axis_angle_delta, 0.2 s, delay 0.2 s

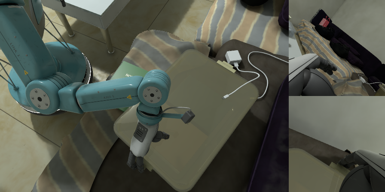R 437 -662 142, 22 -16 -96, -85 -52 -10, 96, tips 16 -14 122, 22 107 124, 4 106 125. L 295 104 139, 42 -90 -13, -91 -42 2, 96, tips 15 12 123, 21 -106 124, 4 -106 125. Camera 417 -763 714, 7 44 -89, 96 -27 -6

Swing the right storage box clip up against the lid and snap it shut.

right position: 0.1 0.6 -0.9; rotation: -0.34 0.93 0.14 3.6; gripper: 9.2; thumb: -0.1 0.2 0.1; index: 0.0 -0.8 0.2; middle: 0.0 0.0 0.0
left position: 0.0 0.0 0.0
